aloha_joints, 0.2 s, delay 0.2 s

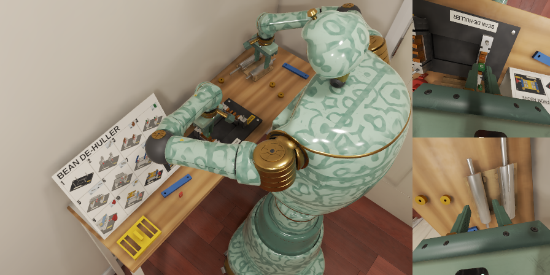R joints 61 56 -77 89 99 -91 -21, 457 -358 63, -1 -1 -100, 99 -16 0, 47. L joints 78 25 -101 104 99 -91 -71, 387 77 89, 0 0 -100, 1 100 0, 15. Torso joints 433. Base. Camera -138 708 1286, 36 -42 -83, -76 -65 0
[1.370, 0.444, -1.770, 1.824, 1.737, -1.595, -1.234, 0.13, 1.065, 0.977, -1.350, 1.552, 1.724, -1.580, -0.364, 0.43, 0.433, 0.000, 0.000, 0.000]

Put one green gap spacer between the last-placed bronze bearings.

[1.334, 0.439, -1.776, 1.796, 1.695, -1.572, -1.253, 0.12, 1.065, 0.977, -1.350, 1.553, 1.724, -1.580, -0.364, 0.43, 0.433, 0.000, 0.000, 0.000]
